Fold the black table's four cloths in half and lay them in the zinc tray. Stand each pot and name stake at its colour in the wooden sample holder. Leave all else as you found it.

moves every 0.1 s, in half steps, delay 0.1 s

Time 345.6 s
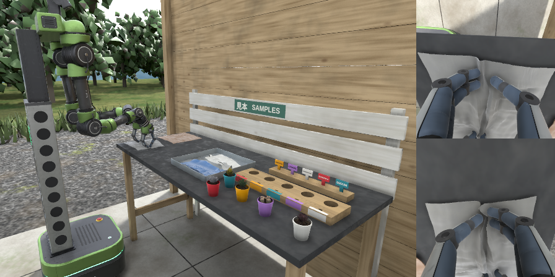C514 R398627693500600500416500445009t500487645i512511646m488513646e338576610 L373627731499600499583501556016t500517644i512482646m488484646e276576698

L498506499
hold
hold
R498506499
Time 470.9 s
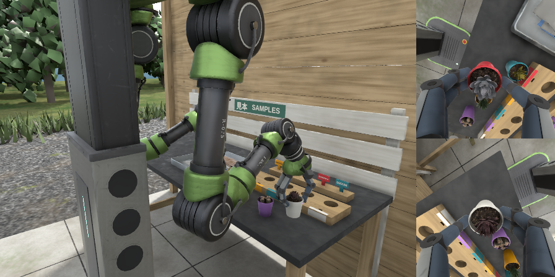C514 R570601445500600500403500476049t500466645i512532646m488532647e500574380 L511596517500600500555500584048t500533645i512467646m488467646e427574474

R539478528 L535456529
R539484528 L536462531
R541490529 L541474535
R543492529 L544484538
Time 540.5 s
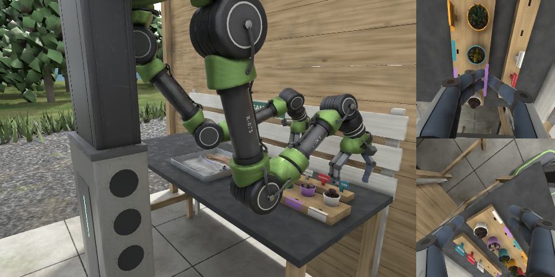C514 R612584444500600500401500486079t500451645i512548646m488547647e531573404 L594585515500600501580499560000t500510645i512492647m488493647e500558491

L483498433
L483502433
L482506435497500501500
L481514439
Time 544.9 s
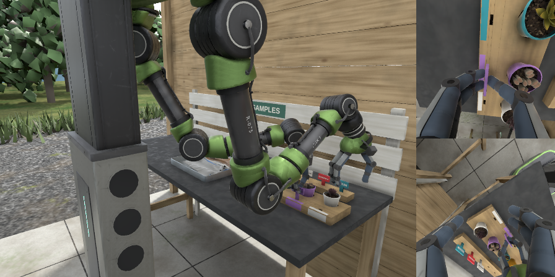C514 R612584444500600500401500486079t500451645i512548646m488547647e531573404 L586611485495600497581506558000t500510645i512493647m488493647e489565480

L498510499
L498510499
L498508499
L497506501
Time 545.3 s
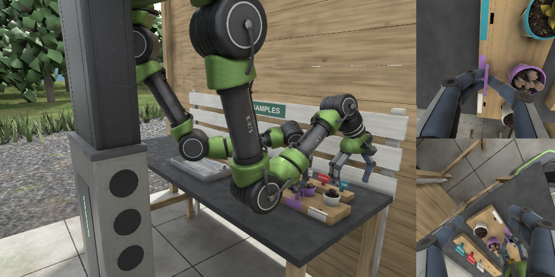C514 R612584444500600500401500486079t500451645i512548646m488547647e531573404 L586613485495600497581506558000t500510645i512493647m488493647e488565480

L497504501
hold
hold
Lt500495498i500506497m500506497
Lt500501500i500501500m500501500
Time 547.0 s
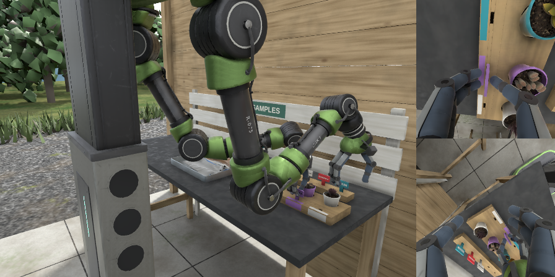C514 R612584444500600500401500486079t500451645i512548646m488547647e531573404 L586614485495600497581506558014t500516645i512485647m488485647e488566480

L497466497
L495460496
L494464498
L496476499
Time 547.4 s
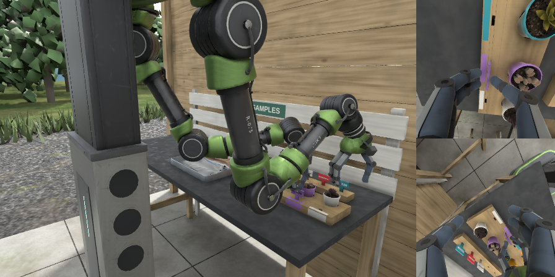C514 R612584444500600500401500486079t500451645i512548646m488547647e531573404 L585609485495600497581506558014t500516645i512485647m488485647e488566479

hold
hold
hold
hold
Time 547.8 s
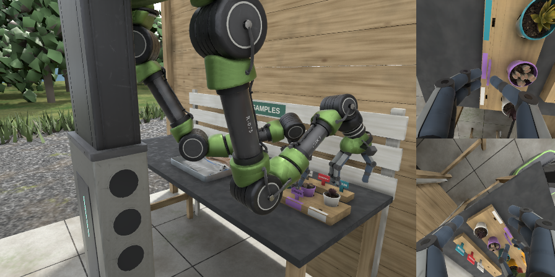C514 R612584444500600500401500486079t500451645i512548646m488547647e531573404 L585606485495600497581506558014t500516645i512485647m488485647e489565479

hold
hold
R498498495t500505500i500495500m500495500 L497484501501500496500t500505501i500495500m500494500
R499498491500502500500t500512500i500488500m500488500 L499468504502498494500t500506501i500494500
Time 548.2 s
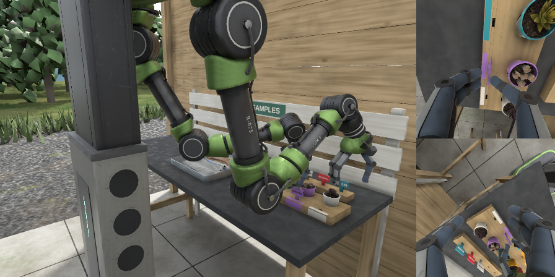C514 R612584444500600500401500486079t500451645i512548646m488547647e531573404 L585606485495600497581506558014t500516645i512485647m488485647e489565479

R500496487t500512500i500488500m500488500 L501456509504498495500t500505500
R499496485500504500500t500501500i500499500m500499500 L506452515504496495500
R499496485t500505500i500496500m500497500 L512454525
R499496483500504500500m500496500 L519460538503498497500
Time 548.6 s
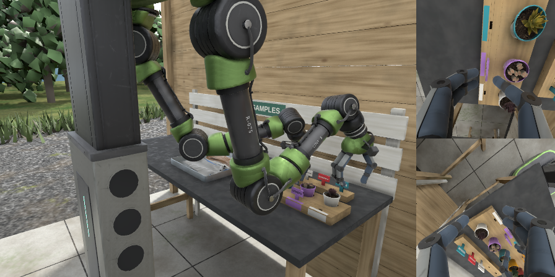C514 R612584442499600500401499487059t500462645i512538647m488537647e531573404 L586600486498600498581503559025t500522645i512479647m488480647e489565479

R499496483t500503500i500498500m500498500 L524466548503498497500
R500496481500504500500t500505499i500495499m500495499 L526472555
R501496479498504499500t500501500i500499500m500499500 L528482560
R501496479498504499500t500505500i500496500m500496500 L531490565
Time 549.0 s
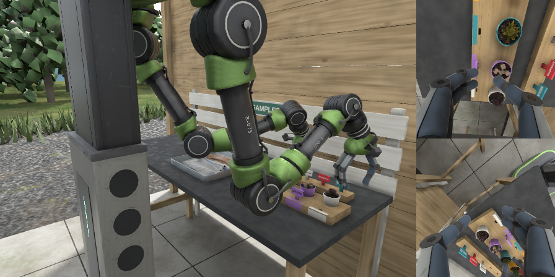C514 R613584439499600501401499489053t500465645i512535646m488535646e530574403 L590594493500600500580500560025t500522645i512479647m488479647e493563482

R501496479500504500500t500501500i500499500m500499500 L534496569
R499496478500506500500t500499500i500499500 L536496569
R500496477 L535498571
R500496477500504500500 L535498571
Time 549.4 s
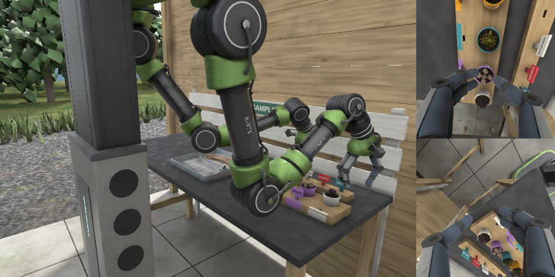C514 R613583435499600500400499492048t500467645i512533646m488533646e530574402 L596593504500600500580500560025t500522645i512479647m488479647e499559486

R501494477501504498500 L535498571
R501494479501504498500 L534498569
R501494479500506500500 L534502569
R501496479 L532508566
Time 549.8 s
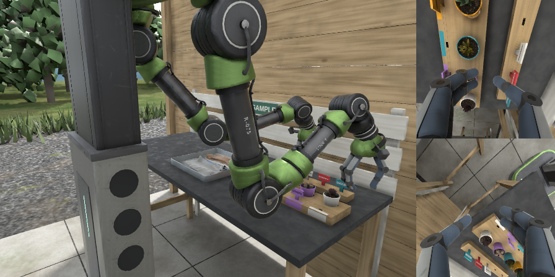C514 R614583431500600501400500494050t500466645i512533646m488533646e530574401 L602593516499600500580500560025t500522645i512479647m488479647e505554491

R501496479498504499500 L531514563
R501496479498504499500 L530520561
R500496481 L529522558
R500496481500504500500 L526524553
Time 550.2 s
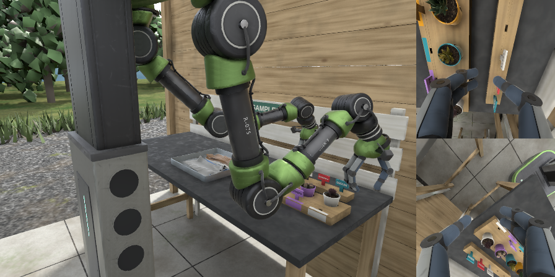C514 R614582428500600500400500497050t500466645i512533646m488533646e530574400 L609596527499600500580500560025t500522645i512479647m488479647e511548497

R499496483501504498500 L521528543
R499496483501504498500 L516534535
R499496485 L509538524
R498496487500502500500 L505538516
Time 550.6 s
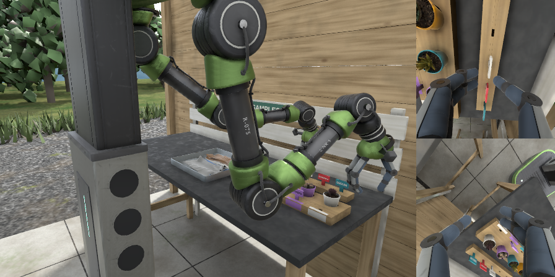C514 R615582424500600500400500499050t500466645i512533646m488533646e529574399 L613601535499600500580500560025t500522645i512479647m488479647e516541501

R499496491 L501526509
L499514504
hold
hold
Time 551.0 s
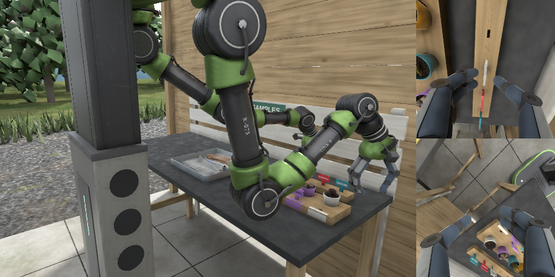C514 R615582423500600500400500500050t500466645i512533646m488533646e530574399 L614606537500600500580500560025t500522645i512479647m488479647e517538502

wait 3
R496498501
hold
hold
L496502499
R497498501 L496508499
L496512499
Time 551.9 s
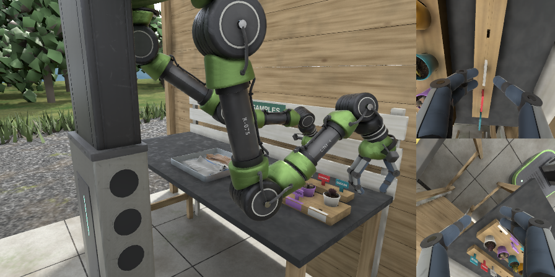C514 R615582423500600500400500500050t500466645i512533646m488533646e529574399 L614606537500600500580500560025t500522645i512479647m488479647e517538502

L496514499
L497516501
L497518501
L496518501
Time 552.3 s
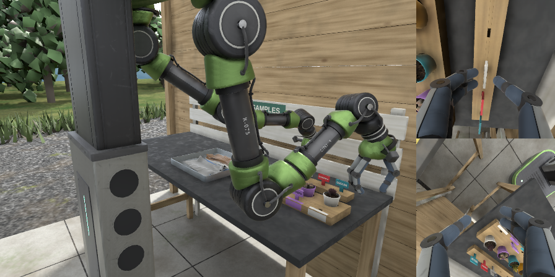C514 R615582423500600500400500500050t500466645i512533646m488533646e530574399 L614609537500600500580500560025t500522645i512479647m488479647e518538502

L496516499
L496516499
L496514499
hold
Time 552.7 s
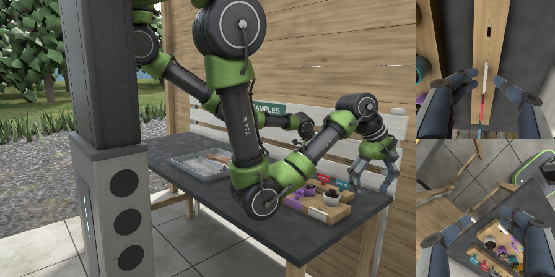C514 R615582423500600500400500500050t500466645i512533646m488533646e530574399 L614612537500600500580500560025t500522645i512479647m488479647e519536503

hold
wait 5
L494496500
hold
hold
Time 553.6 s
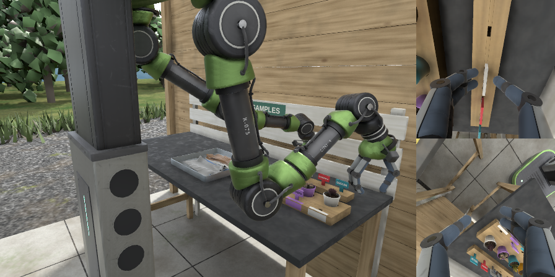C514 R615582423500600500400500500050t500466645i512533646m488533646e530574399 L614614537500600500580500560025t500522645i512479647m488479647e519536503

L496498501
hold
Lt500496500i500505500m500505500
Lm500506500
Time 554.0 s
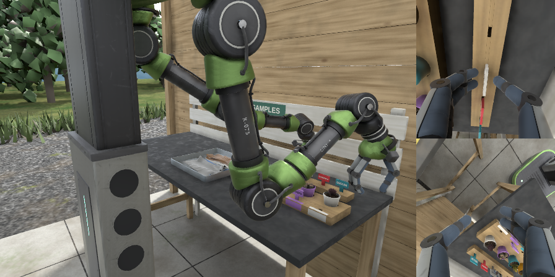C514 R615582423500600500400500500050t500466645i512533646m488533646e530574399 L614614537500600500580500560025t500522645i512479647m488479647e519536503

Lt500495500i500505500m500506500
Lt500495500i500505500m500506500
Lt500496500i500505500m500506500
Lt500495500i500505500m500506500
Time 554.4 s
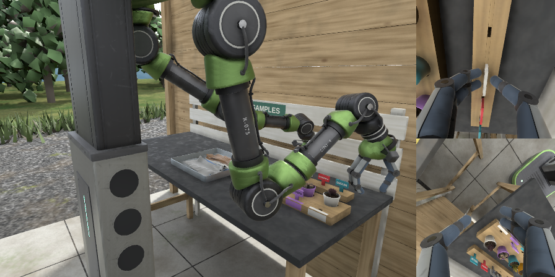C514 R615582423500600500400500500050t500466645i512533646m488533646e530574399 L614614537500600500580500560013t500516645i512485647m488487647e519536503

Lt500495500i500506499m500506499
Lt500495500i500506499m500506499
Lt500495500i500505500m500505500
Lt500499500i500501500m500501500
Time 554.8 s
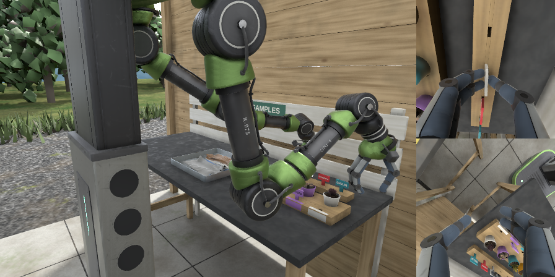C514 R615582423500600500400500500050t500466645i512533646m488533646e530574399 L614614537500600500580500560002t500511646i512491646m488492647e519536503

Lt500495497i500503498m500504497
Lt500490495i500507497m500508496
Lt500487494i500509496m500510495
Lt500489495
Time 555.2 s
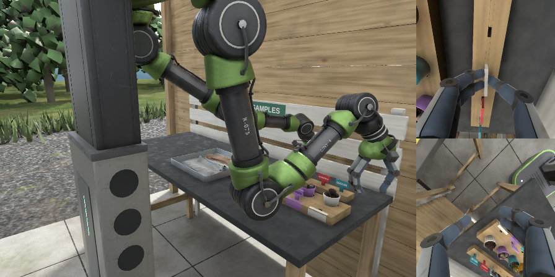C514 R615582423500600500400500500050t500466645i512533646m488533646e530574399 L614614537500600500580500560001t500510645i512491646m488493646e519536503

Lt500489495i500509496
Lm500510496
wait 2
L496492501
L496488501
L496482501
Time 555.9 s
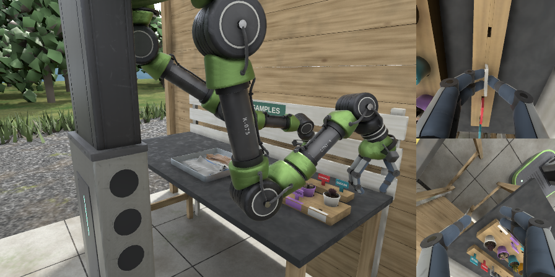C514 R615582423500600500400500500050t500466645i512533646m488533646e530574399 L614613537500600500580500560000t500510645i512492646m488493646e519536503

L496480499
L496476499
L496472499
L496468501
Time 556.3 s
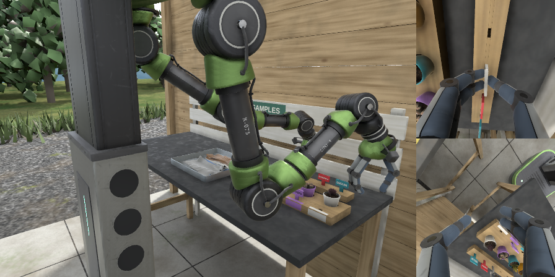C514 R615582423500600500400500500050t500466645i512533646m488533646e530574399 L614610537500600500580500560000t500510645i512492646m488493646e518538503

L496464501
L496462499
L496458494
L497454490498500499500
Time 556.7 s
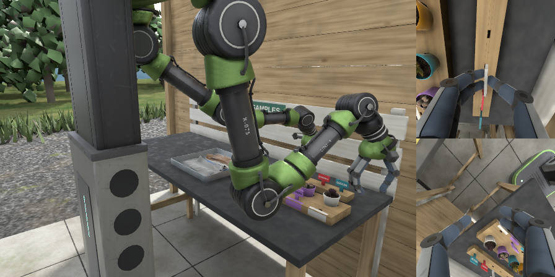C514 R615582423500600500400500500050t500466645i512533646m488533646e530574399 L614604537500600500580500560000t500509645i512492646m488493646e517539502

L496452488
L494454481
L491456471
L490458463
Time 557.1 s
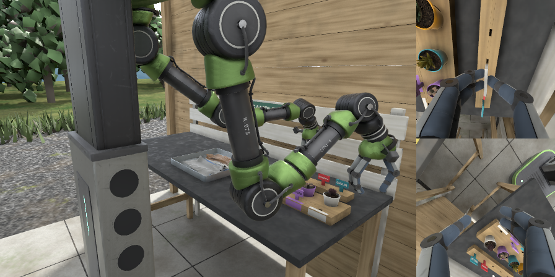C514 R615582423500600500400500500050t500466645i512533646m488533646e530574399 L613597535500600499580500560000t500509645i512492646m488493646e516541501

L489458458
L488460454
L488468449
L488476443
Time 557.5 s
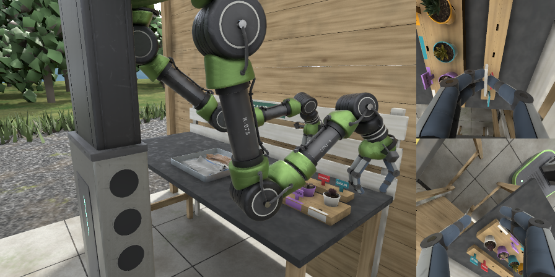C514 R615582423500600500400500500050t500466645i512533646m488533646e530574399 L612590528500600500580500560000t500509645i512492646m488493646e514544498

L487482440
L486486436
L487488434
L488488430
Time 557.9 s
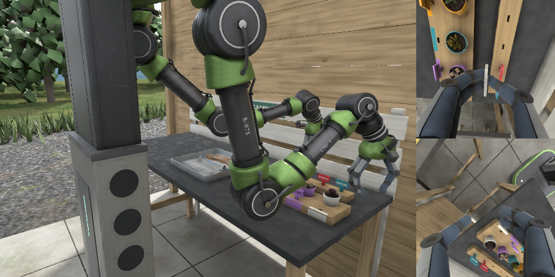C514 R615582423500600500400500500050t500466645i512533646m488533646e530574399 L610587517500600500580500560000t500509645i512492646m488493646e512547493

L486492430
L486494430
L486496430499500502500
L486498430
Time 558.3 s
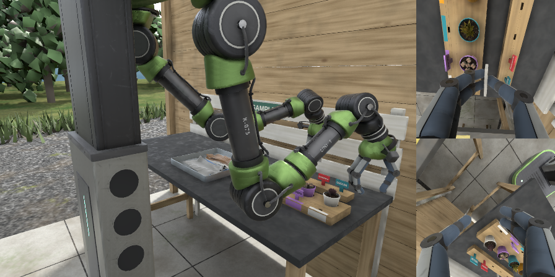C514 R615582423500600500400500500050t500466645i512533646m488533646e530574399 L609586505500600500580500560000t500509645i512492646m488493646e510550488

L486500430
L488500430497500501500
L488500430
L487498432497502501500
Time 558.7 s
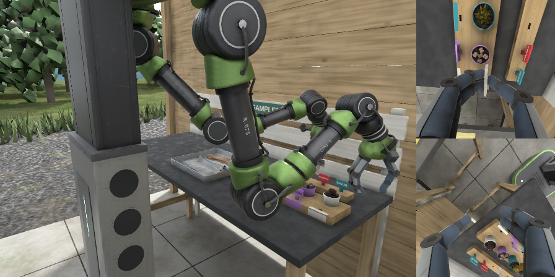C514 R615582423500600500400500500050t500466645i512533646m488533646e530574399 L607586493499600499580501560000t500509645i512492646m488493646e509551483

L485500432
L485506433499502502500
L483514437
L485520440499502504500
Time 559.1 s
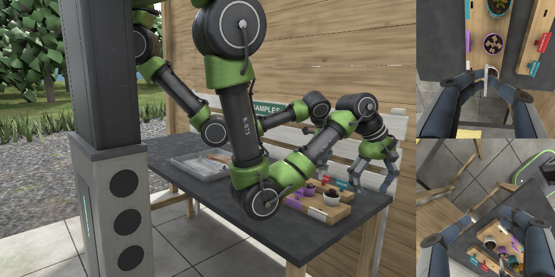C514 R615582423500600500400500500050t500466645i512533646m488533646e530574399 L605587482499600498581502559000t500509645i512492646m488493646e508552478

L483524444
L485524446497502503500
L483526450
L486532459
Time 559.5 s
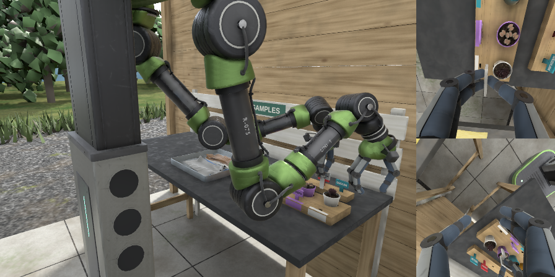C514 R615582423500600500400500500050t500466645i512533646m488533646e530574399 L602591472497600498581504558000t500509645i512492646m488493646e506553474

L489542469
L490546480
L492546487
L494544492
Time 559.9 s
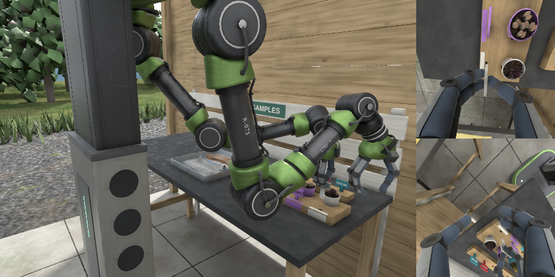C514 R615582423500600500400500500050t500466645i512533646m488533646e530574399 L601598467496600497581505558000t500509645i512492646m488493646e504554472

L496540494
L496528499
hold
hold
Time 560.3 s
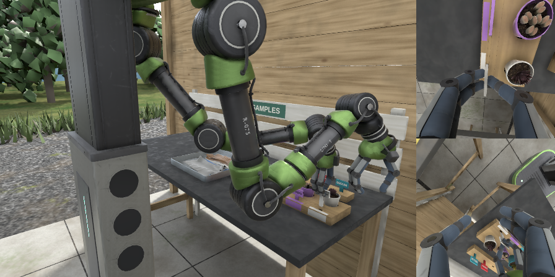C514 R615582423500600500400500500050t500466645i512533646m488533646e530574399 L601605466496600497581505558000t500509645i512492646m488493646e503555471

hold
hold
L498502499501502498500
L498508499501504498500
L498512499501506498500
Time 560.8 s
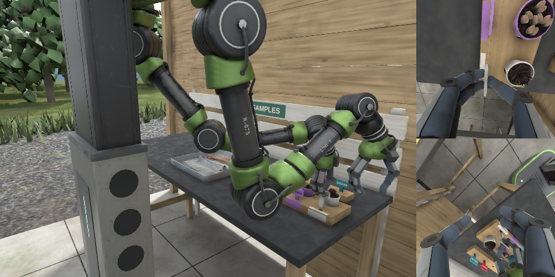C514 R615582423500600500400500500050t500466645i512533646m488533646e530574399 L601605466497600497581504558000t500509645i512492646m488493646e503556471

L498512499500508500500
hold
hold
hold
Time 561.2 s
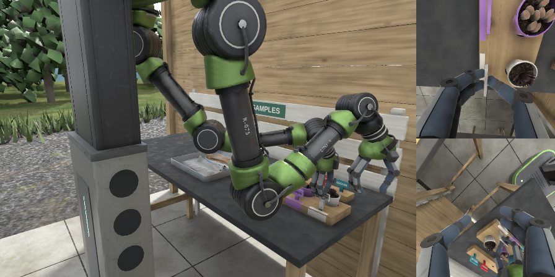C514 R615582423500600500400500500050t500466645i512533646m488533646e530574399 L601607466497600498584504555000t500509645i512492646m488493646e503556472

Lt500490496m500511495
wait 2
L496500501
hold
L496502501
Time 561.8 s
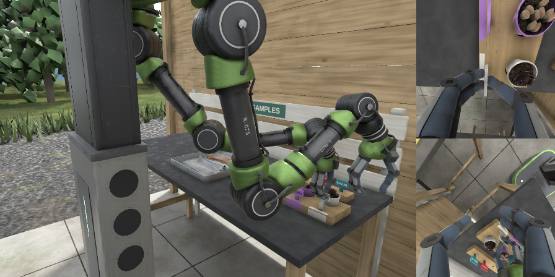C514 R615582423500600500400500500050t500466645i512533646m488533646e530574399 L601607466497600497584504555000t500510645i512492646m488493646e502556472

L497504501
L497506501
L497506501
L497506501
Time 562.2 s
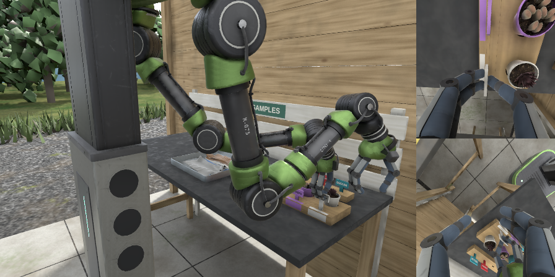C514 R615582423500600500400500500050t500466645i512533646m488533646e530574399 L601608466497600497584504555000t500510645i512492646m488493646e502556472

L498506499
L496508499
L496508499
L496508501
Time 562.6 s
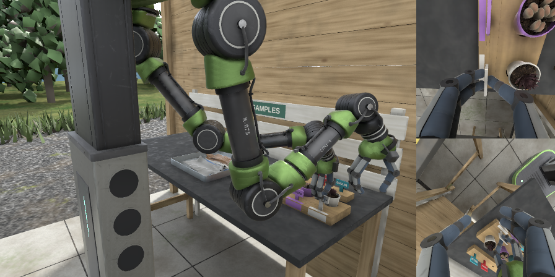C514 R615582423500600500400500500050t500466645i512533646m488533646e530574399 L601610466497600497584504555000t500510645i512492646m488493646e502556472

L497508501
L497508501
L498508499
L498508499
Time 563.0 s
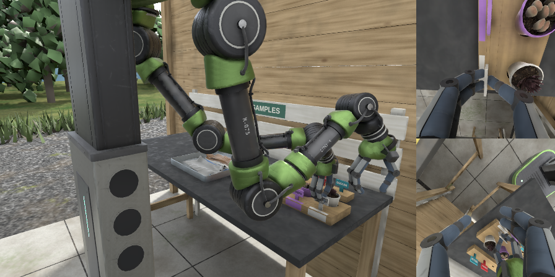C514 R615582423500600500400500500050t500466645i512533646m488533646e530574399 L601611466497600498584504555000t500510645i512492646m488493646e502556472

L498508499
L497508501
L497508501
L497506501
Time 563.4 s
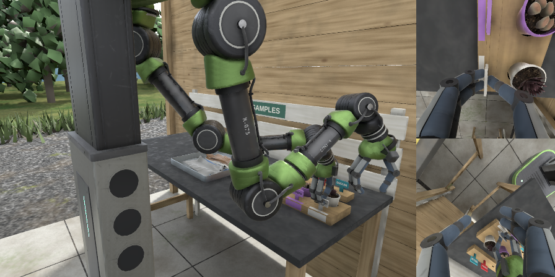C514 R615582423500600500400500500050t500466645i512533646m488533646e530574399 L601613466497600498584504555000t500510645i512492646m488493646e502556472

hold
L498498499
hold
hold
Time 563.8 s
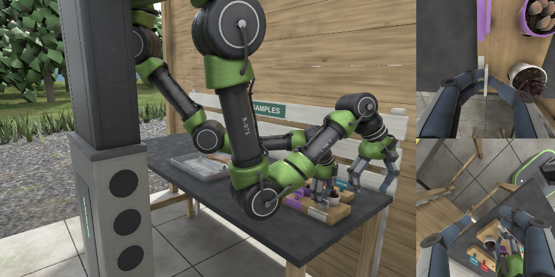C514 R615582423500600500400500500050t500466645i512533646m488533646e530574399 L601613466497600498584504555000t500510645i512492646m488493646e502556472

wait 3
Lt500493497i500507497m500508497
Lt500498499i500502499m500502499
Lt500501500i500499500m500499500
Lt500502500i500498500m500498500
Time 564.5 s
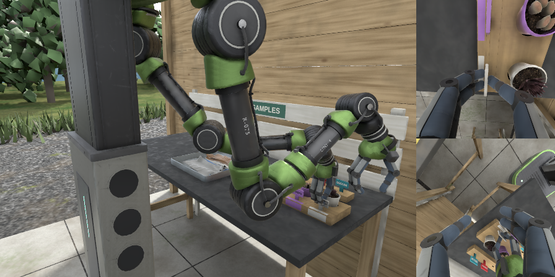C514 R615582423500600500400500500050t500466645i512533646m488533646e530574399 L601613466497600498584504555001t500511645i512491646m488493647e502556472

Lt500503500i500497500m500497500
Lt500504500i500496500m500496500
L496498501m500496500
L496498501i500497500m500495500
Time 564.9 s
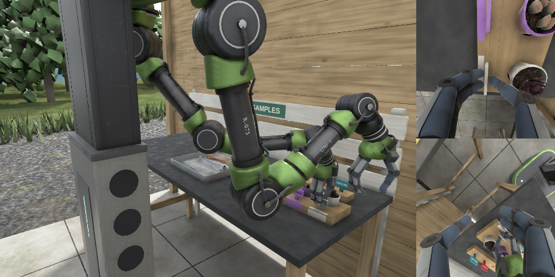C514 R615582423500600500400500500050t500466645i512533646m488533646e530574399 L601613466497600497584504555008t500514645i512488646m488489647e502556472

hold
hold
Lt500501500
L496494499
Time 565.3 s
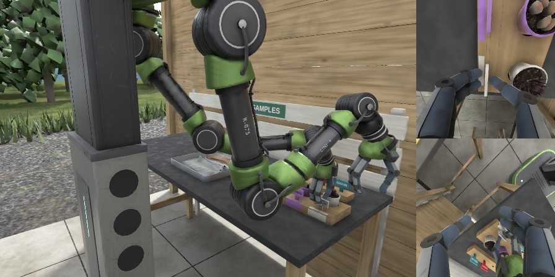C514 R615582423500600500400500500050t500466645i512533646m488533646e530574399 L601613466497600497584504555013t500515645i512486646m488485647e502556472

L494486498
L494476498
L494468498
L494462498
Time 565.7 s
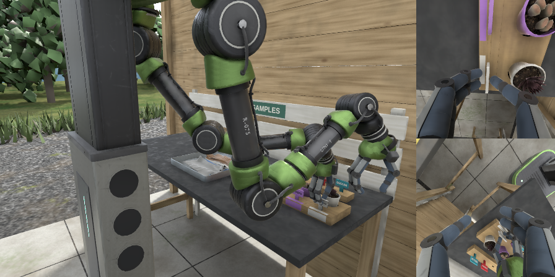C514 R615582423500600500400500500050t500466645i512533646m488533646e530574399 L600611466497600497584504555014t500516645i512486646m488485647e502557472

L494462498
L494472498
L496484499
hold
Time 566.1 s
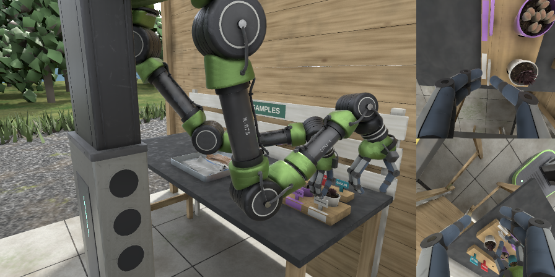C514 R615582423500600500400500500050t500466645i512533646m488533646e530574399 L600606465497600497584504555014t500516645i512486646m488485647e502557471

hold
hold
hold
hold
